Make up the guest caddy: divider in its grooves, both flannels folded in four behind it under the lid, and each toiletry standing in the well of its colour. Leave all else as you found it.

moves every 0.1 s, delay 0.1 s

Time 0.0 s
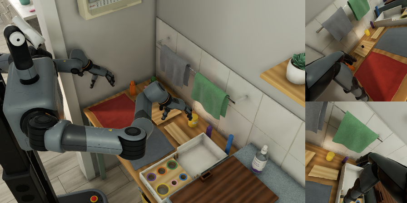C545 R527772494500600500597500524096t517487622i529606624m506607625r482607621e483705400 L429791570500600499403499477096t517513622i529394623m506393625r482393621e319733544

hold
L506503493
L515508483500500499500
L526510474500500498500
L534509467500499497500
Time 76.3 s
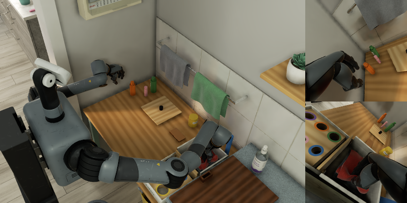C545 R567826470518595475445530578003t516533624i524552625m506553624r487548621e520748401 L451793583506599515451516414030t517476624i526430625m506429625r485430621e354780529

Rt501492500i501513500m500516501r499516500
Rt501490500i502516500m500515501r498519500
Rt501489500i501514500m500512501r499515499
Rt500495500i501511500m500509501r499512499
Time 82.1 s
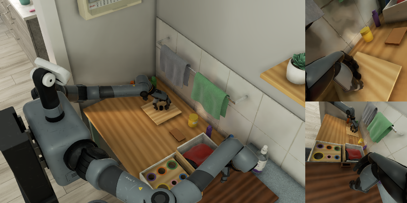C545 R570778417490598483498517599030t517523624i526570625m506570625r485570621e507719351 L513835567502600497401502485038t517480623i526426624m506426624r487460567e404778538

Lt500497500i500504500m500504500
Lt500497500i500504500m500504500
Lt500497500i500504500m500504500
Lt500496500i500504500m500504500
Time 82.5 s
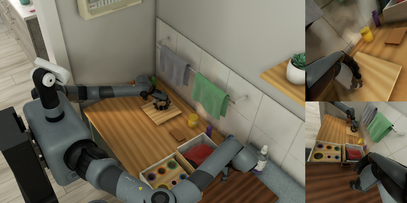C545 R570778417490598483498517599030t517523624i526570625m506570625r485570621e507719351 L513835567502600496401502485029t517477623i526431624m506431624r487460567e404778538

Lt500496500i500504500m500504500
Lt500496500i500504500m500504500
Lt500496500i500504500m500504500
Lt500501500i500504500m500504500
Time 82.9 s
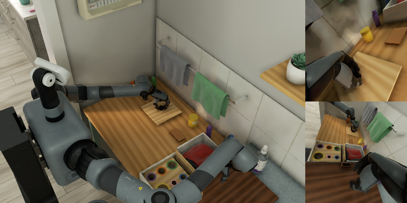C545 R570778417490598483498517599030t517523624i526570625m506570625r485570621e507719351 L513835567502600496401502485020t517473624i525436624m506436624r487460567e404778538

Li500504500m500505500
Li500505500m500499500
Li500505500
Lt500496499i500501499m500502499
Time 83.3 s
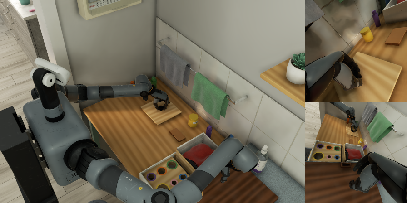C545 R570778417489598483498517599030t517523624i526570625m506570625r485570621e507719351 L513835567502600497401502485019t517474624i525440625m506437625r487460567e404778538

Lt500491498i500503498m500506498r500500498
Lr500500497
L499498500t501492499i500504499r500500497
L499487499t501490498i500504499m500505499r500500497
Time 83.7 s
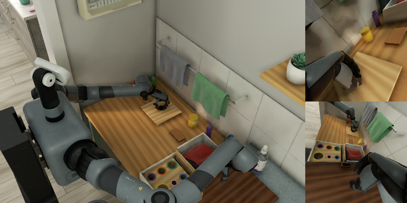C545 R570778417489598483498517599030t517523624i526570625m506570625r485570621e507719351 L513835567502600496401502485016t517472623i525441624m506438624r487460564e404778538

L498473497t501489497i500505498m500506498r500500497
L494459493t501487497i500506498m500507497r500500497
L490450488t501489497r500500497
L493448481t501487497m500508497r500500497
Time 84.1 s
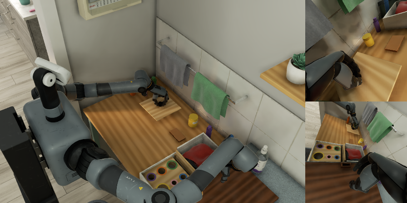C545 R570778417489598483498517598030t517523624i526570625m506570625r485570621e507719351 L511822565502600497401502485015t517472623i525441624m506439625r487460561e400776540

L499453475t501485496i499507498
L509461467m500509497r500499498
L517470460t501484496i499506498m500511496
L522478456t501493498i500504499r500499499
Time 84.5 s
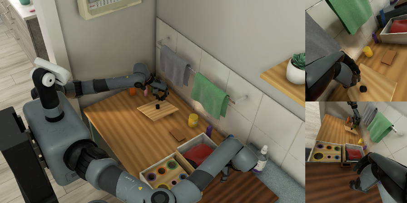C545 R570777417490598483498517599030t517523624i526570625m506570625r485570621e507719351 L512803553502600497401502485000t518460620i524447622m506446622r487459558e399774542

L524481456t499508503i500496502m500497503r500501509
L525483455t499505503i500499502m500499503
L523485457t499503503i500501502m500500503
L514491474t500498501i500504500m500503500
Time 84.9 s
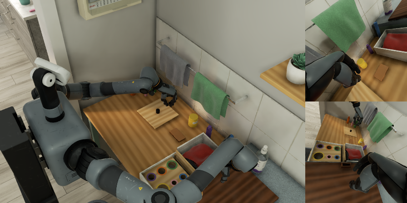C545 R570778417490598483498517598030t517523624i526570625m506570625r485570621e507719351 L523795534502600497401501485002t517464623i524445625m506446624r487460565e410774539

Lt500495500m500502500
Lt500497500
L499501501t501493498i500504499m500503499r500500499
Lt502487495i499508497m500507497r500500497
